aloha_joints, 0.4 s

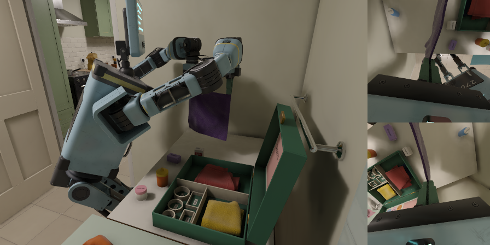R joints 146 29 -95 71 -68 106 -80, 563 -201 1162, 0 1 -100, 82 57 0, 2. L joints 147 6 -85 79 -62 102 23, 446 -30 1164, 0 0 -100, -82 -58 0, 3. Torso joints 397. Base. Camera -23 -1040 1389, 36 86 -36, 92 -39 0
[2.562, 0.101, -1.489, 1.382, -1.088, 1.778, 0.397, 0.03, 2.551, 0.503, -1.657, 1.241, -1.192, 1.854, -1.397, 0.02, 0.397, 0.000, 0.000, 0.000]

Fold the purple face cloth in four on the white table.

[2.562, 0.099, -1.490, 1.381, -1.087, 1.778, 0.399, 0.05, 2.551, 0.506, -1.657, 1.245, -1.193, 1.852, -1.398, 0.00, 0.397, -0.001, 0.000, 0.166]
